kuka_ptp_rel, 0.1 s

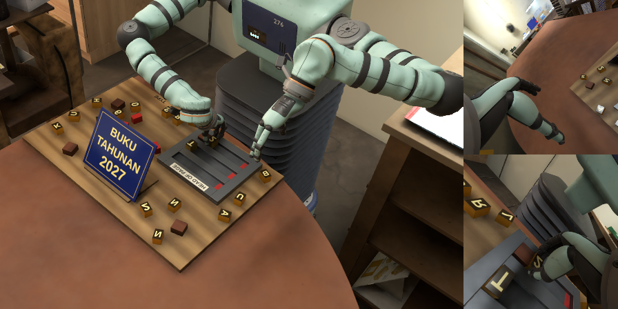R joints 82 26 -82 94 141 -102 -68, 330 2 789, 1 0 -100, -100 -1 -1, 25, tips 12 20 105, 18 58 105, 3 58 105. L joints 81 91 -45 123 110 -95 85, 485 279 1070, 0 0 -100, -100 0 0, 81, tips 13 10 103, 18 -89 104, 3 -90 105. Torso joints 194. Base. Camera 1137 648 1771, -58 -41 -71, -64 76 9

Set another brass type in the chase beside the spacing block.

R: PTP_REL {A1 -0.17, A2 -0.01, A3 -0.04, A4 -0.08, A5 -0.17, A6 0.03, A7 -0.12}
R: GRIP(10.3)
R: SET_thumb({thumb_x 0.1, thumb_y -6.8, thumb_z 2.0})
R: SET_index({index_x 0.3, index_y 4.7, index_z 1.1})
R: SET_middle({middle_x -0.2, middle_y 2.6, middle_z 0.8})
